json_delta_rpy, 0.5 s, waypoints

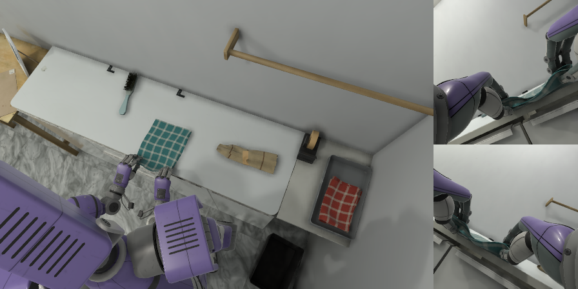R 380 -77 818, 78 -25 -58, 51 -28 81, 0, tips 16 41 122, 21 57 125, 4 56 124, -12 53 121. L 463 27 816, 62 -52 -58, -51 29 -81, 8, tips 15 -36 125, 21 -58 127, 4 -60 126, -13 -60 122. Base. Camera -18 -302 1965, 37 -2 -93, -26 -96 -8

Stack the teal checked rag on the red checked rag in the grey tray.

{"right": {"thumb": {"thumb_x": 0.0, "thumb_y": 7.6, "thumb_z": -2.6}, "index": {"index_x": -0.3, "index_y": -7.9, "index_z": -3.0}, "middle": {"middle_x": 0.1, "middle_y": -2.2, "middle_z": -1.0}, "ring": {"ring_x": 0.0, "ring_y": 0.3, "ring_z": 0.0}}, "left": {"position": {"x": -0.9, "y": -0.3, "z": -5.6}, "rotation": {"roll": 0.3, "pitch": -0.2, "yaw": 0.0}, "grip": 0.38, "thumb": {"thumb_x": -0.2, "thumb_y": 15.2, "thumb_z": -1.1}, "index": {"index_x": 0.1, "index_y": -15.0, "index_z": -1.3}, "middle": {"middle_x": 0.3, "middle_y": -13.0, "middle_z": -0.6}, "ring": {"ring_x": 0.7, "ring_y": -12.5, "ring_z": -0.8}}}
